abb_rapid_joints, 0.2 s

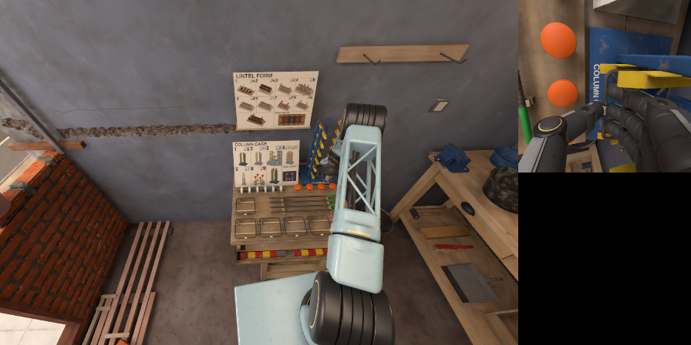R joints 25 68 -4 79 31 20 -47, 818 -360 91, 29 -2 -96, 95 -11 29, 0, tips 0 -12 175, 30 11 178, 0 11 178, -30 11 177. Torso joints 728. Base. Camera 19 190 1079, 67 -11 -74, -16 -99 0
MoveAbsJ [24.8,67.7,-4.4,79.3,31.2,20.2,-47.4], vmax, fine, tool0;
g_MoveTo 0.0;
Set_thumb [0.0,-12.4,174.9];
Set_index [30.3,10.6,177.5];
Set_middle [0.0,10.7,177.5];
Set_ring [-30.3,10.8,177.3];
Set_torso [728.1];
Set_base [0.0,0.0,0.0];

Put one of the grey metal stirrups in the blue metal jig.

MoveAbsJ [23.9,69.3,-5.2,75.7,30.9,21.5,-46.0], vmax, fine, tool0;
Set_thumb [0.0,11.6,162.9];
Set_index [30.3,-3.4,171.5];
Set_middle [0.0,-3.3,171.5];
Set_ring [-30.3,-3.2,171.4];
